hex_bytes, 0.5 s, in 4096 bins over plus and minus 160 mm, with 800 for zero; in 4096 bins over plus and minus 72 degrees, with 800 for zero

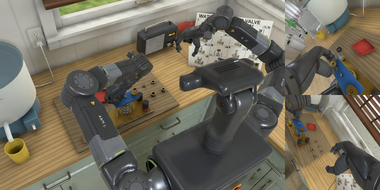R 228 692 866, 1 100 1, -88 0 48, 52, tips 15 13 124, 24 80 125, 6 81 125, -10 40 66, -22 39 60. L -78 841 701, 0 100 1, 96 -1 29, 19, tips 14 -29 124, 24 -62 125, 6 -64 125, -10 -41 57, -22 -42 51. Base. Camera 994, 3 75 66, 100 -5 0

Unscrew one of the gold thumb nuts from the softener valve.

8048007FE8008008007488008008008008008008008008008008008008008008008017F57F57FF801454BEA7E092C85C81375F82C80775883C800800800800800800800800800
